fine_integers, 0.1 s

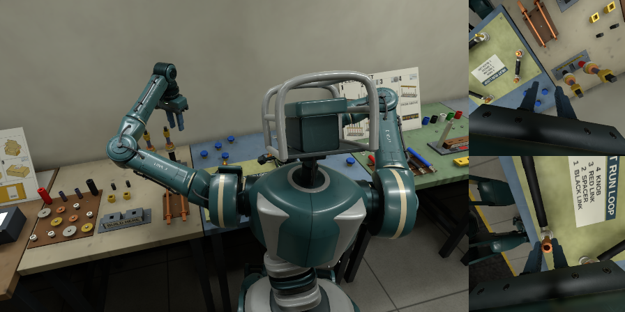R 261 40 79, 0 0 -100, 95 31 0, 20. L 371 449 267, 0 -1 -100, 43 90 -1, 33. Base. Camera -497 92 822, 78 13 -62, 12 -99 -6
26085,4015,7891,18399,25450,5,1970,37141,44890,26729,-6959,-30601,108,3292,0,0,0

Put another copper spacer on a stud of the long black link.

26085,4015,7391,18398,25448,11,1066,37112,44907,26724,-6959,-30601,108,3292,5,-16,2
